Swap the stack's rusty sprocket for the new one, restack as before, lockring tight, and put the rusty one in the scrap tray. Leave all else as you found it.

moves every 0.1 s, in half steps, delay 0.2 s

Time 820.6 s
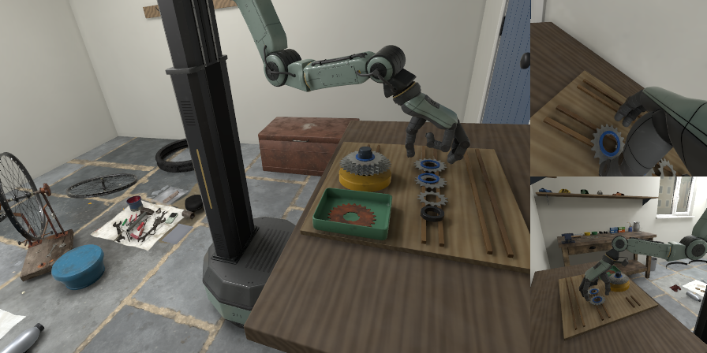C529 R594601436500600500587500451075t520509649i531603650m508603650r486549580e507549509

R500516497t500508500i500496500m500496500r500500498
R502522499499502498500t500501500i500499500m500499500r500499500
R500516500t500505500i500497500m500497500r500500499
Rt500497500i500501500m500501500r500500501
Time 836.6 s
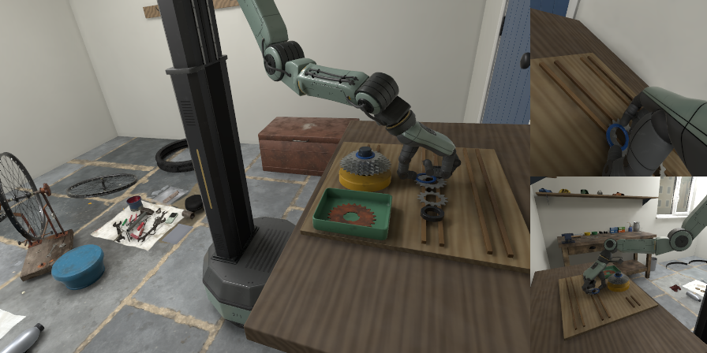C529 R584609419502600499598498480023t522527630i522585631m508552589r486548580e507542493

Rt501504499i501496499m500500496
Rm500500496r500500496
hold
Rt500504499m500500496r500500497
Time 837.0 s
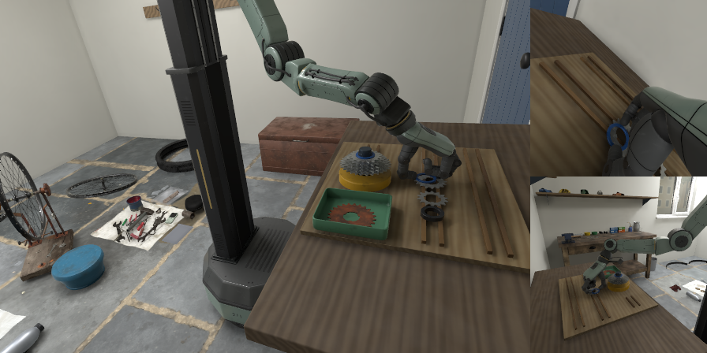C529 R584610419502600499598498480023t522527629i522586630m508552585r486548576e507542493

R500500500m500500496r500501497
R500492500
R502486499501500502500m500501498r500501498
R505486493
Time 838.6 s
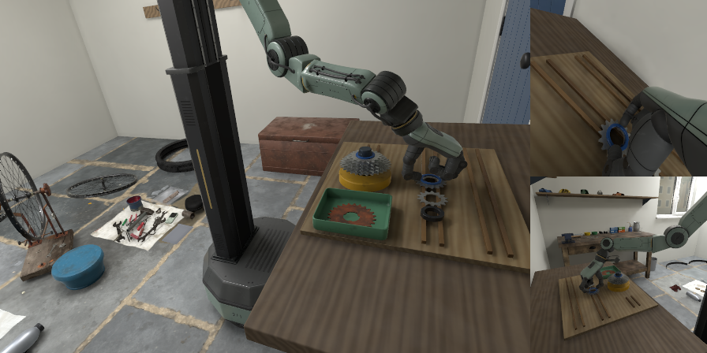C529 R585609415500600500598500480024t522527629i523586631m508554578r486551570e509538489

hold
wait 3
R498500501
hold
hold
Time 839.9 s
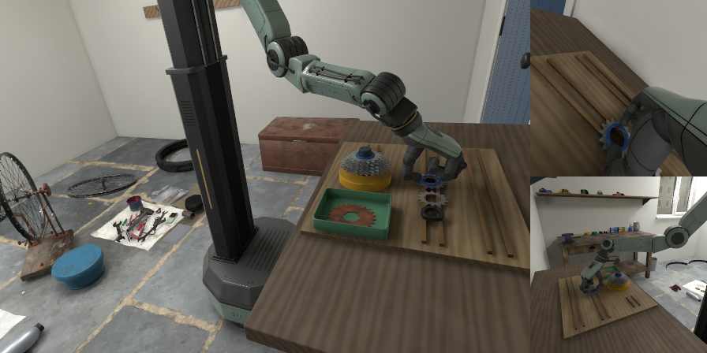C529 R585609416500600500598500480024t522527629i523586631m508554578r486551570e509538489

Rt499496500i499504500m500499506r500498505
Rm500499508r500498507
Rt500498500m500499508r500498507
Rm500500505r500499505
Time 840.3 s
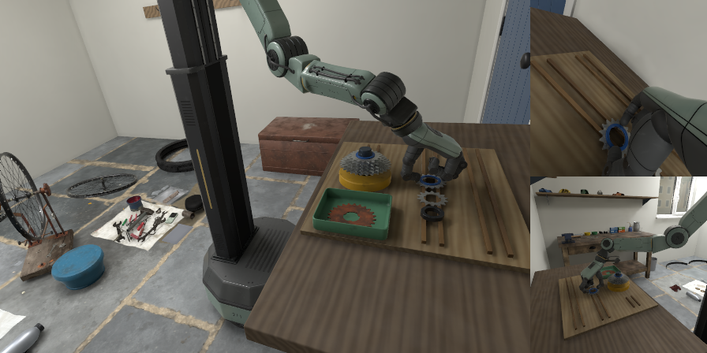C529 R585609416500600500598500480027t522524629i522588631m508553580r486550571e509538489

Rm500500503
R501490502m500500502r500500502
R500474503
R501462504
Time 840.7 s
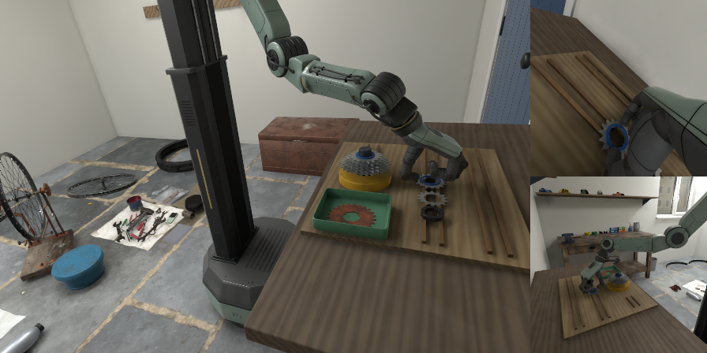C529 R585609416500600500598500480030t522522629i522590631m508552588r487548578e509538489

R501462504
R500472503
R500488500
R500498500
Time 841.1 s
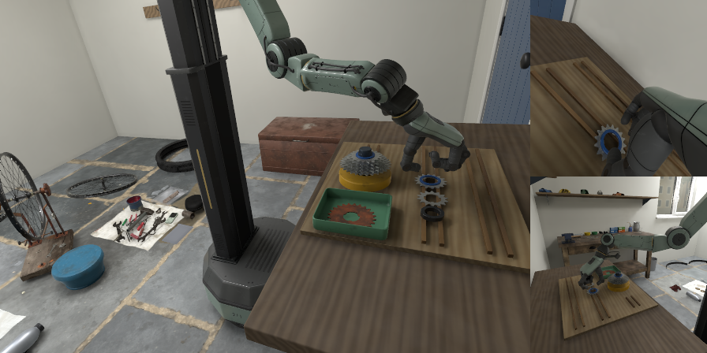C529 R585602416500600500598500480030t522522629i522590631m508552589r487548580e509539490

hold
hold
Rt500500501i500501502m500500501
Rt500495509i500508511m499501513
Rt500483518i502521518m498511537
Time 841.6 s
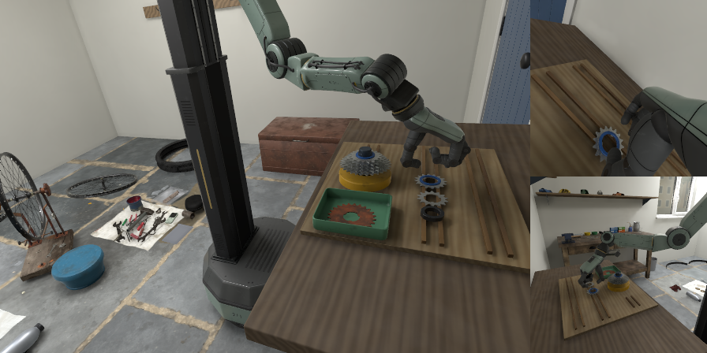C529 R585601416500600500598500480030t522522629i522590631m508552589r487548580e509539490

Rt501472517i506529515m499545554
Rt499472508i507521506m501569543
Ri507508501m502559520
Rt497493499i504503499m502528502
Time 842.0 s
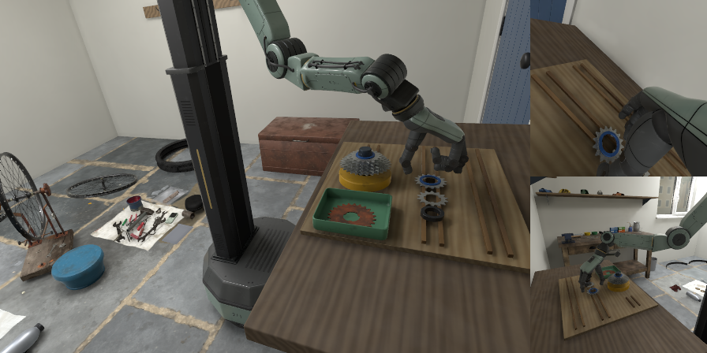C529 R585601416500600500598500480081t522499648i525619650m506579640r487548580e509539490

Rt498497500m501510500
Rm500504500
Rt500506501i500501499m500497500
Rt500510502i500497500m500492500
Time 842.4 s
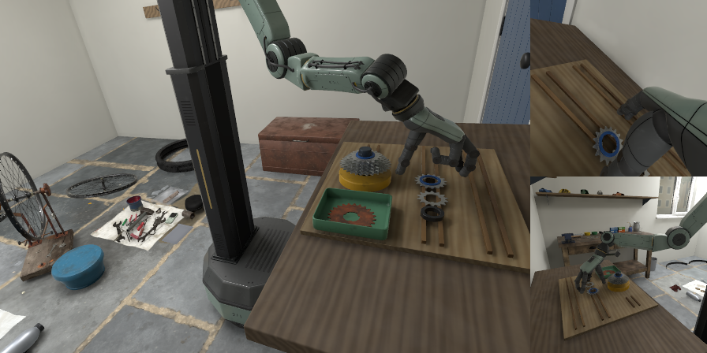C529 R585601416500600500598500480115t519487647i530622650m508624650r487548580e509539490

R500502500t500513501i500495499m500489500
Ri501494498m500489500
R502502499t500506500m500489500
Rt500503498i500495499m500489500
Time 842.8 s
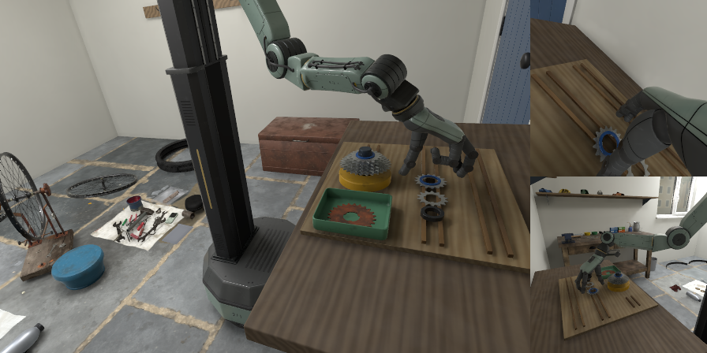C529 R585601416500600500598500480099t519497649i530615652m508615650r487548580e509539490

R501502502t500502498i500493500m500489500
Rt500506499i500490500m500489500
R500502500t500508500i500489500m500495500
R500502500t500510500i500494500m500496500
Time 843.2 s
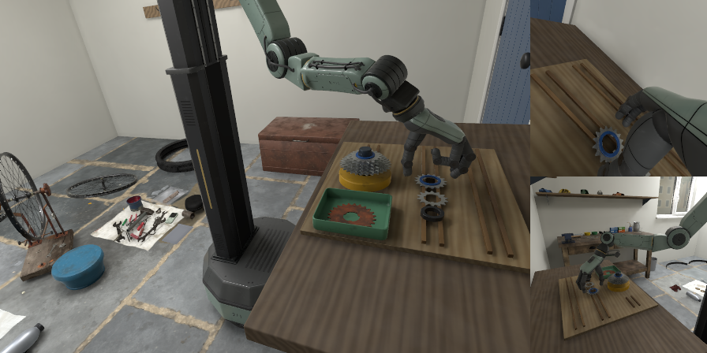C529 R585601416500600500598500480081t520504649i531606650m508601650r487548580e509539490

R500502500t500505500i500495500
R500504500t500504500i500496500
R500504500t500501500i500499500
R500512500498498501500t500505500i500499500m500498500r500500499
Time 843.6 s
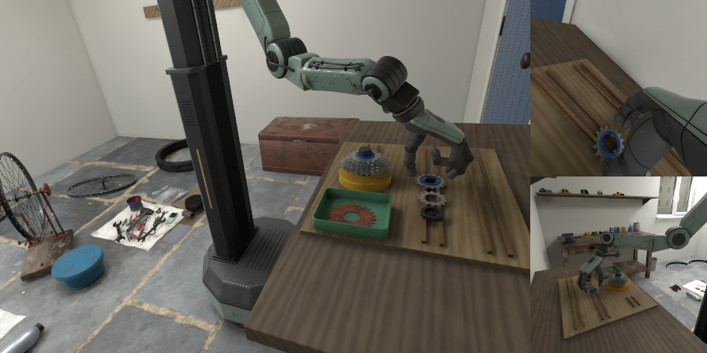C529 R585602416500600500598500480064t520513649i531597650m508596650r487548580e509539490

R502520499t500501500m499500500r500500501
R503516500500500500500m499500500r500500501
Rt500501500m500501500
R498500501
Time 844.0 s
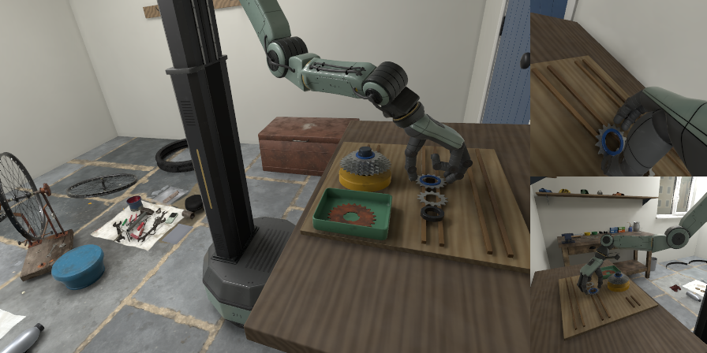C529 R586605416500600500598500480060t520516649i531596650m508595650r487548580e509539490

R498500501
hold
hold
Rt500503500i500497500m500497500
Rt500506500i500493500m500493500
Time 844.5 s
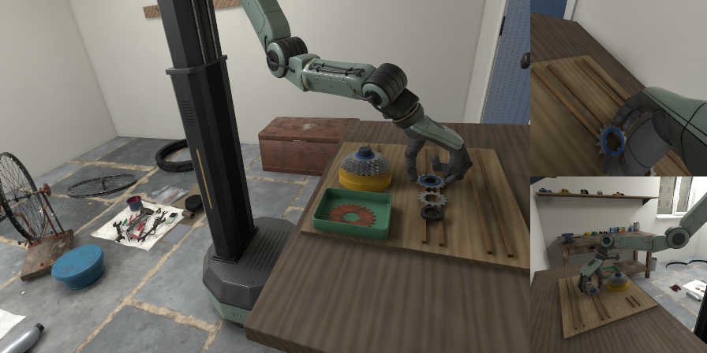C529 R586605416500600500598500480060t520517649i531596650m508595650r487548580e509539490

Rt500509500i500491500m500490500
Rt500511500i500489500m500494500
Ri500495500m500495500
Rt500499500i500499500m500498499
Rt500503499i500498499m500497498r500500498
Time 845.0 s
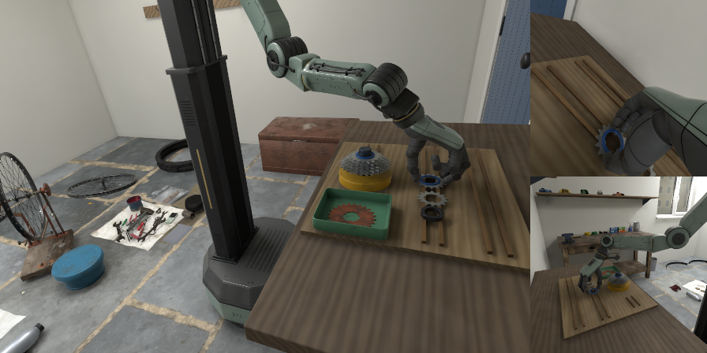C529 R586605416500600500598500480046t520523649i531587650m508588650r487548580e509539490

Rt500507498i499496499m500495498r500500496
Rt501510498i499495499m500494498
Rr500500496
Rr500500497
Rr500500497
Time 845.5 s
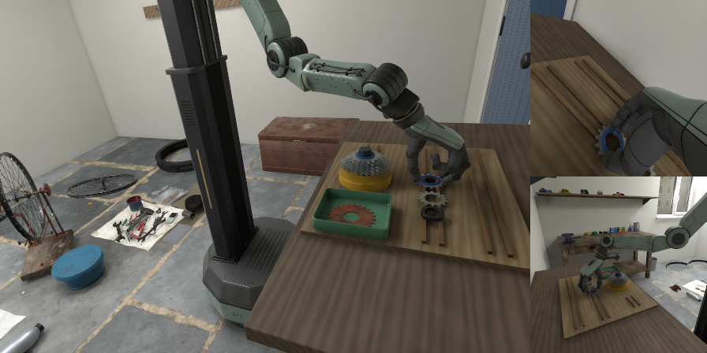C529 R586605416500600500598500480046t520522648i531587650m508588650r487548577e509539490

Rr500501497
hold
Rr500501497
Rt501515498i499493499m500492498r500501497
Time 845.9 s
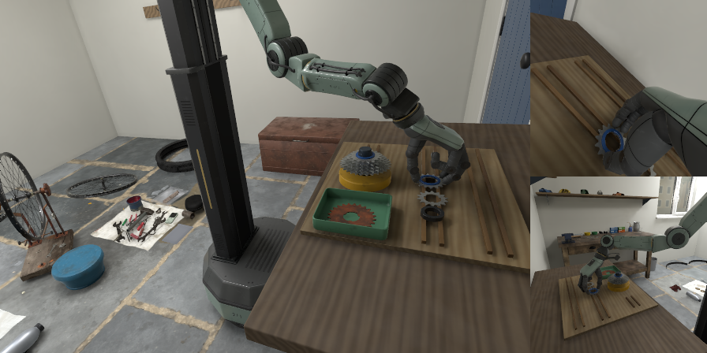C529 R586605416500600500598500480046t520522649i531587650m508588650r487549573e509539490

R500500500t501518497i499492499m500491498r500501497
R500490500r500501498
R500466500500498500500m500490497r500501498
R496442501500494500500i499491498r500501499
